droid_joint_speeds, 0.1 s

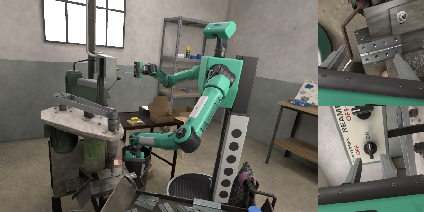R joints 61 34 -61 117 5 -45 -30, 668 -11 683, 84 55 -1, -1 -1 -100, 40. L joints 30 41 -63 87 40 -76 -36, 511 315 115, 3 15 -99, 98 17 6, 103. Torso joints 652. Base. Camera 325 1344 836, 6 -96 -27, -99 -9 9

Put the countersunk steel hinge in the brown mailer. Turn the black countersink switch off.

[0.01, -0.01, 0.00, -0.01, 0.01, 0.00, 0.00, 0.63, -0.15, -0.02, 0.36, -0.16, 0.31, 0.17, 0.52, 0.01, 0.000, 0.000, 0.000, 0.00]
